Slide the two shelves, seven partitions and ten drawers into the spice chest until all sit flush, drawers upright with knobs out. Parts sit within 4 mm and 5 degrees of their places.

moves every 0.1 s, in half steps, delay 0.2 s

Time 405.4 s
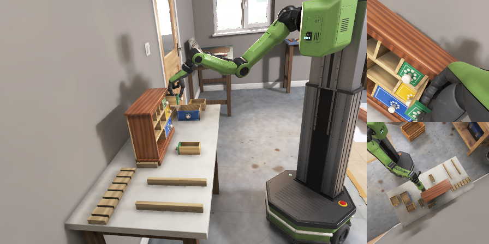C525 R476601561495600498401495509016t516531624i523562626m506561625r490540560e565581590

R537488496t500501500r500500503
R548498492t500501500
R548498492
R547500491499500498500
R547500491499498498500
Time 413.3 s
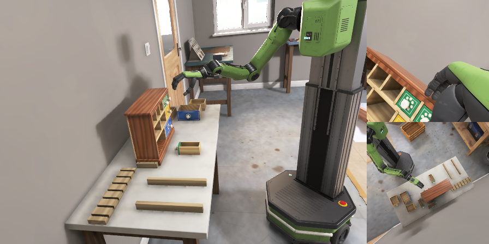C525 R481594559438576481427435479047t515518624i521579625m504581625r488580622e586596615

R503454500500502503500t501507498i500496499m500498499r500496500
R504456502500502503500t500502500i500497500m500495500r500498500
R506458501500502503500t501508499i500494500m500496500
R506466501500502503500t501513497i500491498m500495499
R503476500t500498500i500501500m500501500r500499500
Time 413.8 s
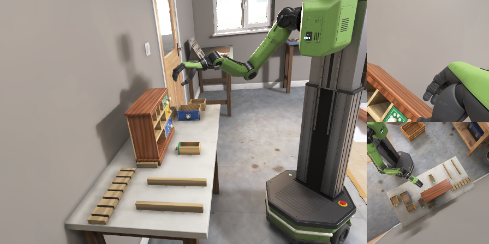C525 R482582559436574482428433482028t515527623i521569625m504571625r488569622e582593615

Rt500504499i500497499m500497499
Rt499492502i500504501m500500501
Rt500499500i500501500m500501500
Rt499495501i500503501m500500501
Rt500497501i500501501 B500500498
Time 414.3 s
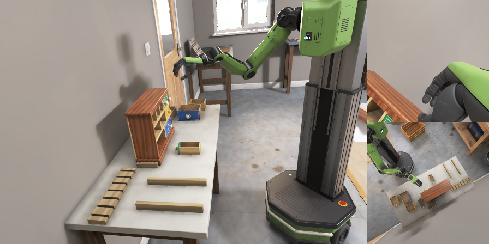C525 R482577560435574482429432482021t515531623i521565624m504567625r488567622e581592615

B500500489
B500500475
R501498504 B500500460
B500500447
R501500504 B500500437
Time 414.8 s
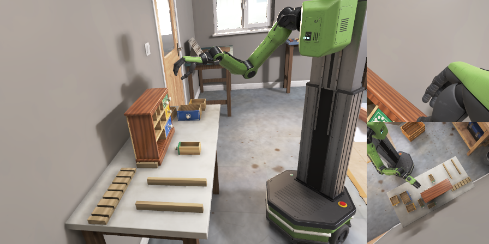C525 R482577568434574486428432486025t515527624i521567626m504567625r488567622e583592618

R501500502499500498500 B500500431
R501500502 B500500427
R502500499500500500500 B500500427
R500500500 B500500430
B500500436
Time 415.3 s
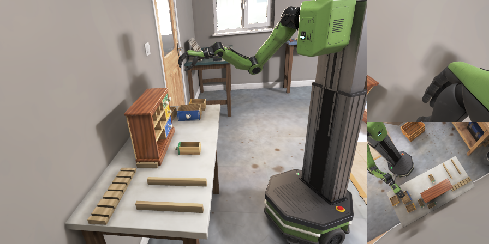C525 R488577615433574503426433505025t515527624i521567626m504567625r488567622e597592637

B500500445
R500498497 B500500456
B500500469
B500500484
R497500497 B503500496
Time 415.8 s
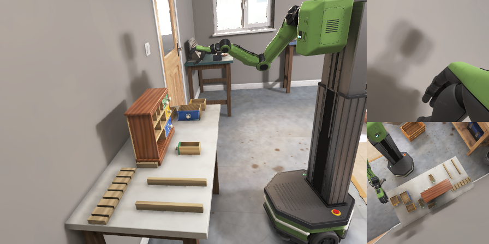C525 R502577651435574517429432520025t515527624i521567626m504567625r488567622e615592651

B513500501
B526500502
R492504499 B539500502
B550500502
B557500501
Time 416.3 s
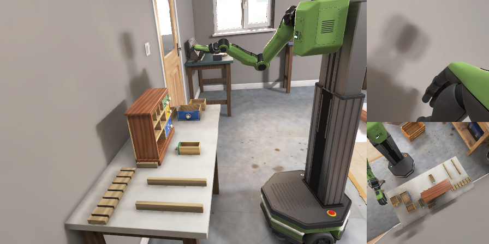C525 R497576653435574518429432521025t515527624i521567626m504567625r488567622e611592652

B561500501
B563500501
B561500501
B556500501
B547500500
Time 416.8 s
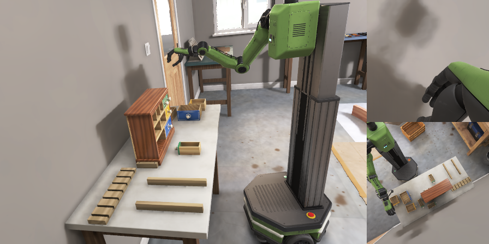C525 R464577652435574517429433521025t515527624i521567626m504567625r488567622e580592651

B537500500
B525500500
B512500500
B502500505
B499500515
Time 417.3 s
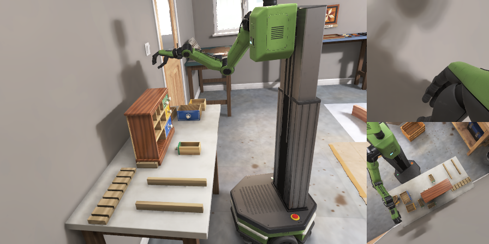C525 R443577651435574517429433521025t515527624i521567626m504567625r488567622e557592650

B499500528
R495500497 B500500541
B500500552
R497500497500500500500 B500500561
B500500568
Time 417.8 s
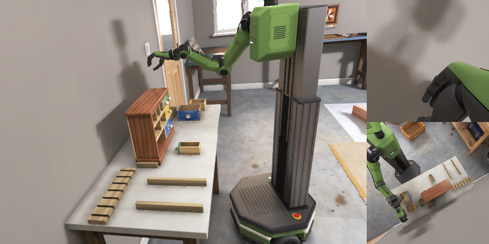C525 R435577634433574511427433514025t515527624i521567626m504567625r488567622e550592646

R503498497 B500500573
B500500576
B500500576
B500500574
B500500568
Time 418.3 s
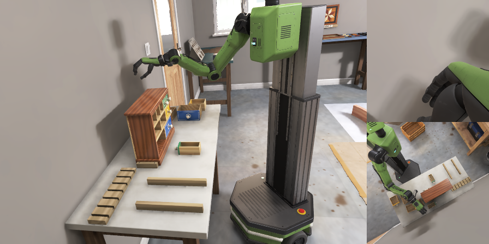C525 R423577586433574493426433494025t515527624i521567626m504567625r488567622e531593628

B500500562
B500500553
B500500543
R501500502 B501500530
R500500503 B501500517
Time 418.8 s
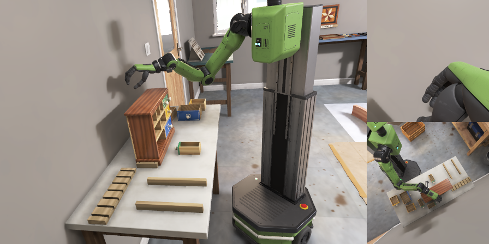C525 R424577542437574477430433477025t515527624i521567626m504567625r488567622e518593607

R499500506
hold
R501500502
hold
hold
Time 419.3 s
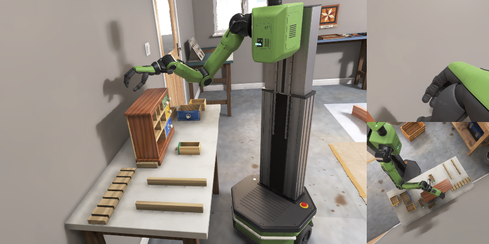C525 R424576535437574475431432474025t515527624i521567626m504567625r488567622e515592602

hold
R500492500e500494500
R500480500e500482500
R500474500e500474500
R500480500e501478502
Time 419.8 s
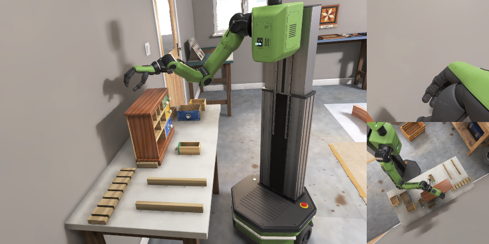C525 R424575535437574475431432474025t515527624i521567626m504567625r488567622e515592602

hold
hold
R500500500
hold
hold
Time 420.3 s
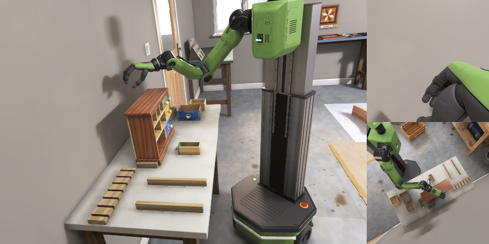C525 R424572535438574475431433474025t515527624i521567626m504567625r488567622e515588602

R495504519502506496500
R490512542502512490500
R484516564502518486500
R482518576500524484500
R481520582499528483500
R482522583498532481500
